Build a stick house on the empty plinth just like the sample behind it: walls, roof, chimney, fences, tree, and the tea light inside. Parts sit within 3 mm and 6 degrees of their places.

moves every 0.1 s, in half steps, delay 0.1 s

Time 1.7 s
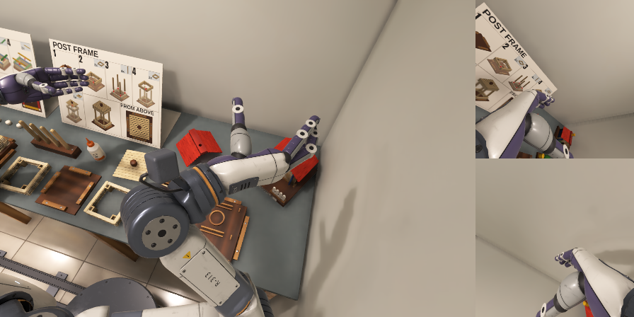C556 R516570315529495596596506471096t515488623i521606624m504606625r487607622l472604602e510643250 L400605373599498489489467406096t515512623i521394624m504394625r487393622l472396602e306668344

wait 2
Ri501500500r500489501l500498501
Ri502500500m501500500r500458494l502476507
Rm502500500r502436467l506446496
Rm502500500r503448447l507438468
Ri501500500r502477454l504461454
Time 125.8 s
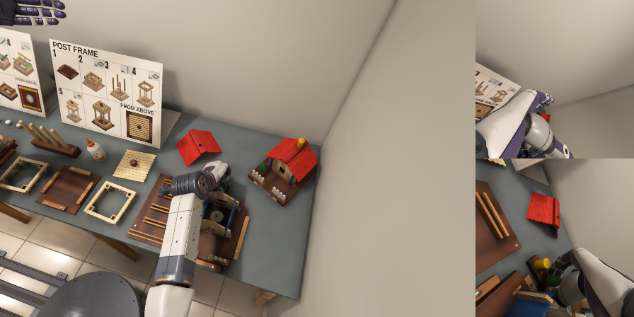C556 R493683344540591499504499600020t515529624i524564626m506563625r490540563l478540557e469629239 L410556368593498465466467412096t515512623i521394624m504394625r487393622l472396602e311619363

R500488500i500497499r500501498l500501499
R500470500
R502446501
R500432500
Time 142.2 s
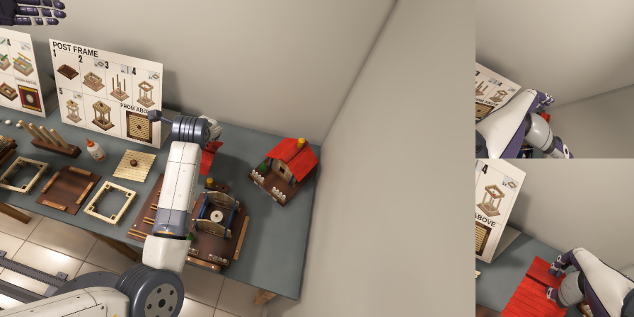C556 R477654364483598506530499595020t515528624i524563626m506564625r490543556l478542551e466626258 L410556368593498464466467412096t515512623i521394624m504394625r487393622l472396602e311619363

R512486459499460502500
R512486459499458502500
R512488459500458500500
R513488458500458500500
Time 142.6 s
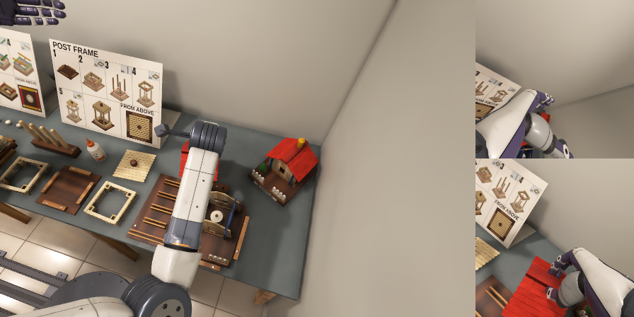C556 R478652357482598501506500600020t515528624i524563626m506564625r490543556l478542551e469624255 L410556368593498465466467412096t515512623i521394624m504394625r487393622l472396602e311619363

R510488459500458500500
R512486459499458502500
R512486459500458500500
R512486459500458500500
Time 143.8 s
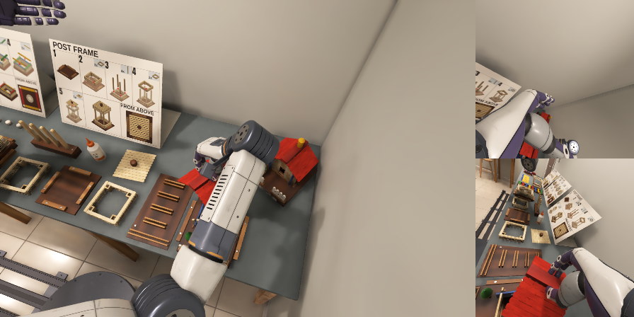C556 R486644332487598488429500571020t515528624i524563625m506564625r490543556l478542551e476614253 L410556368593498465466467412096t515512623i521394624m504394625r487393622l472396602e311619363

R510488459500460500500e513474500
R510490459497460501500e518462495
R510502460498460499500e519462491
R509518462500462500500e515472492
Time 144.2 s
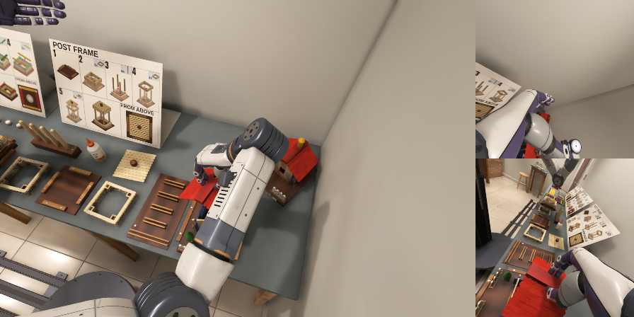C556 R488642324491598485413500549020t515528624i524563625m506564625r490543556l478542551e479609253 L410556368593498465466467412096t515512623i521394624m504394625r487393622l472396602e311619363

R507540470500470500500e510484493
R506560483e501500498
R503566495499494502500e495510502
R500558500e491518505
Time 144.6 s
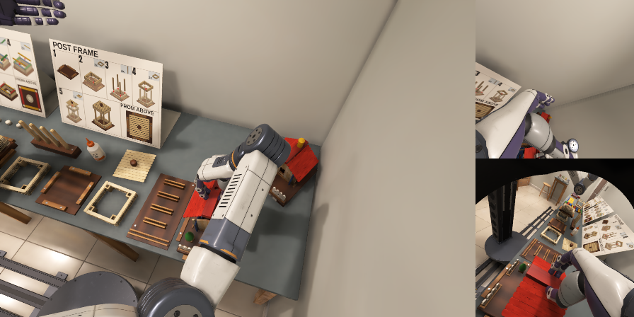C556 R489650318495598483405500530020t515528624i524563625m506564625r490543556l478542551e480606251 L410556368593498465466467412096t515512623i521394624m504394625r487393622l472396602e311619363

R499538502500500500500
R499520502
R498508499
hold
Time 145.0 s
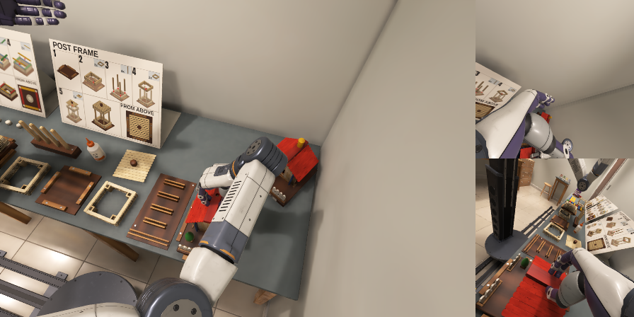C556 R489657318494598483405499530020t515528624i524563625m506564625r490543556l478542551e479608252 L410556369593499465466467412096t515512623i521394624m504394625r487393622l472396602e311619363

hold
hold
R502500501509502500500
R503502499518502499500
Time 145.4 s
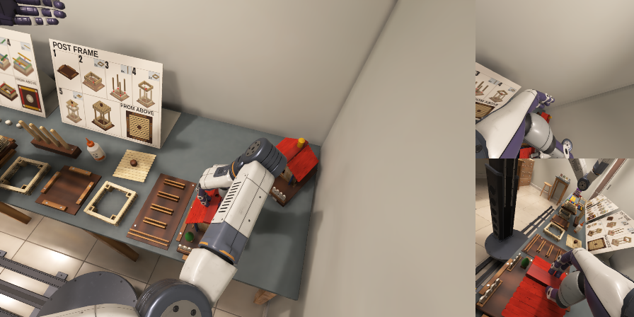C556 R489658318494599485405499530020t515528624i524563625m506564625r490543556l478542551e479609251 L410556369593498465466467412096t515512623i521394624m504394625r487393622l472396602e311619363

R503502497522504499500
R502504496522504499500
R501506498
R500512500
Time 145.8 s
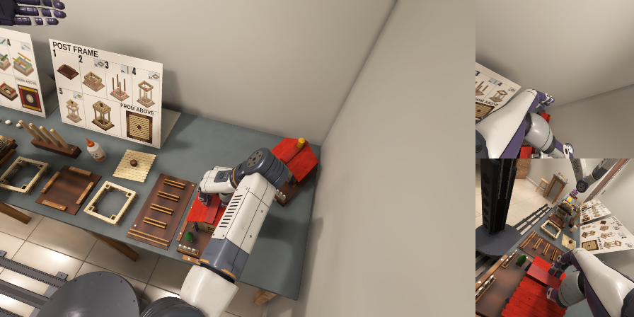C556 R490658318495600497405496532020t515528624i524563625m506564625r490543556l478542551e480610245 L410556368593498464466467412096t515512623i521394624m504394625r487393622l472396602e311619363

R498510499
R496508494
R498504495495500502500
R502506501488500503500
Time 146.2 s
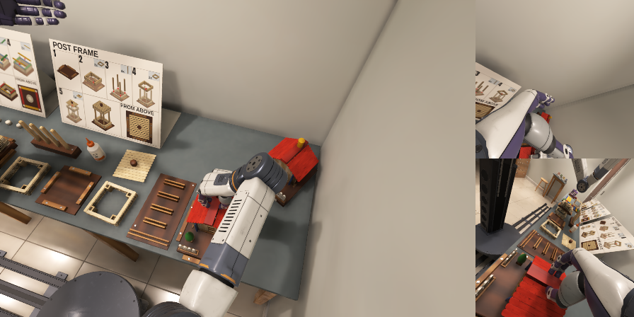C556 R489660318494600498405495532020t515528624i524563625m506564625r490543556l478542551e480611243 L410556369593498465466467412096t515512623i521394624m504394625r487393622l472396602e311619363

R504506506488500503500
R503504508
hold
hold
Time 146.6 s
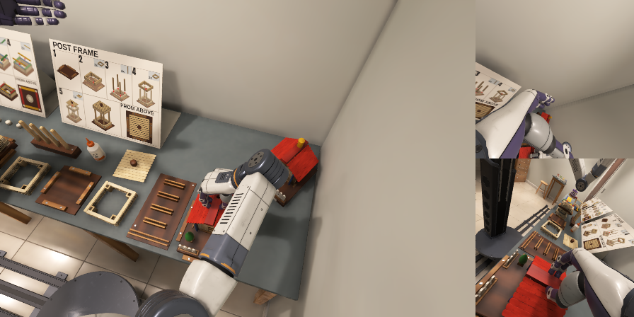C556 R490661318493599492405496532020t515528624i524563625m506564625r490543556l478542551e479611248 L410557369593498465466467412096t515512623i521394624m504394625r487393622l472396602e311619363

hold
hold
hold
R500502500t501506499i499495499m500499500
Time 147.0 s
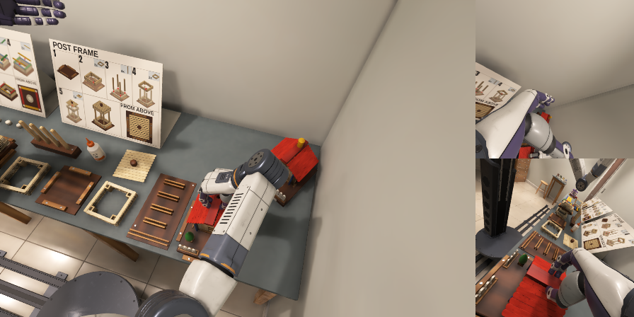C556 R490661318493599492405496532021t515528624i524563625m506564625r490543556l478542551e479611248 L410556368593498465466467412096t515512623i521394624m504394625r487393622l472396602e311619363

Rt500502500i500498500
Rt500499500i500501500m500501500
Rt500497500i500503500m500504500
Rt500495500i500505500m500506500
